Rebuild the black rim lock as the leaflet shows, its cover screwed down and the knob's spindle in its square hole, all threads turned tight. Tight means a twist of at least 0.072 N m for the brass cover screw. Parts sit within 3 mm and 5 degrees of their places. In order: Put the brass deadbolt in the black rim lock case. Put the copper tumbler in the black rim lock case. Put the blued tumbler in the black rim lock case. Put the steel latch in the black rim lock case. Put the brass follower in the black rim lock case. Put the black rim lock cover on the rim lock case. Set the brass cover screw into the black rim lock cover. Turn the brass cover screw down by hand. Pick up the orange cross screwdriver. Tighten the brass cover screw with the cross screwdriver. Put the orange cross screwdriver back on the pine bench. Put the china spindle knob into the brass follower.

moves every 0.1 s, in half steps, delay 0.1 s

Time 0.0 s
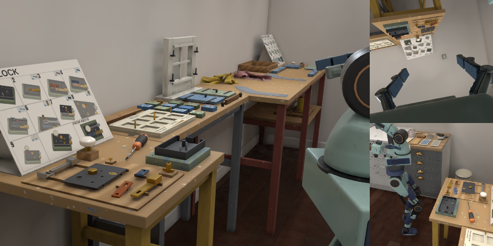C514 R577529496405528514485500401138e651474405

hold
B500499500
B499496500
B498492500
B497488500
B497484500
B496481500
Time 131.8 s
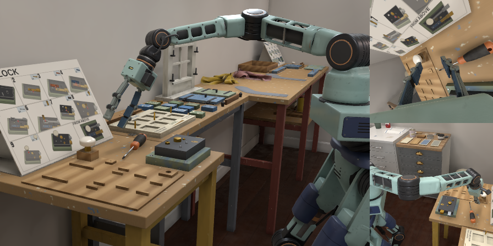C514 R451581573458585467543550575061e560507632

R467500454546462527500
R467500450546462525500
R467500450546464520500
R466502452543468517500
R467508456538474513500
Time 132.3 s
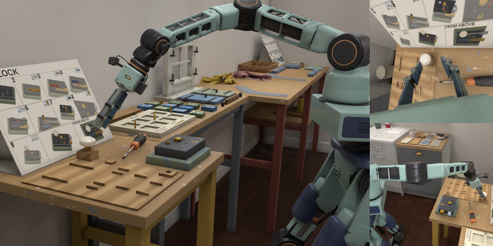C514 R442581560447584486503518598061e551499618

R472514465528482510500
R482518479515490505500
R491520495506496502500
R497514501
hold
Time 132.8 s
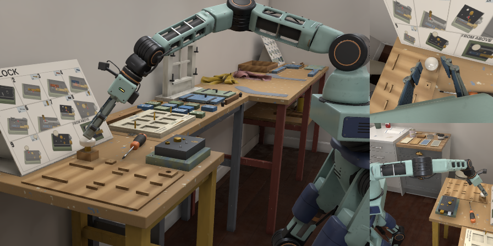C514 R437585554443582494490500600061e544499607

hold
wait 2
R500506500
R499512497
R499518497502500501500
R499518497
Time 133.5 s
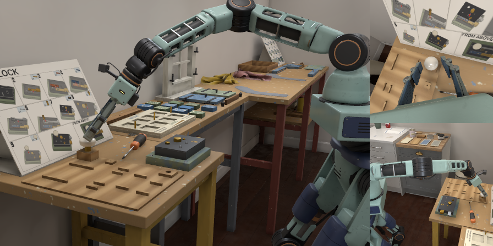C514 R437587554443582494490500600061e544499607

R499518497500498500500
R496516499
R496516499
R496514499503500499500
R498510499
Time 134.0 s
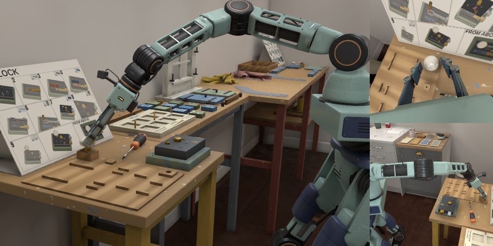C514 R436591553443582494490500599061e543502606

hold
hold
R500500500
R500500500500498500474
hold
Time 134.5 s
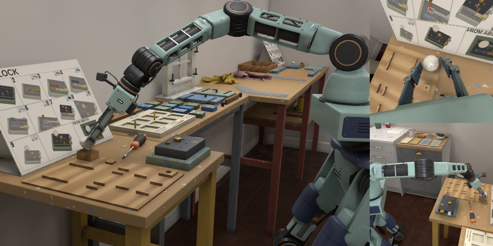C514 R436592553443582495489499599060e542503605

hold
hold
hold
hold
hold
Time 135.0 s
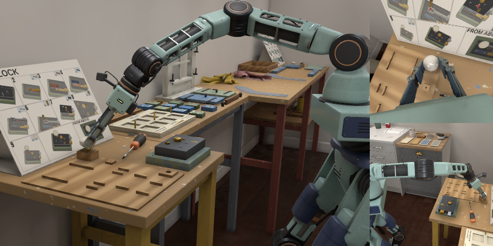C514 R436592553443582495489499599045e542503605

hold
R500488500
R500472500
R504446501
R514430503e520462516
R545436505498502499500
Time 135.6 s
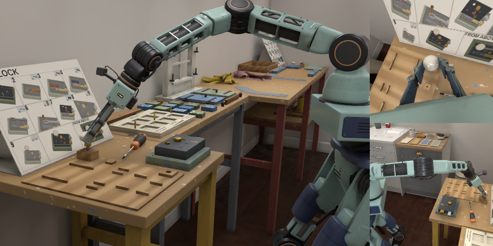C514 R436587553443582494489499599045e543499605

R574456507
R593476507
R601492508e552450540
R605502510e552458540
R602504511e552460533
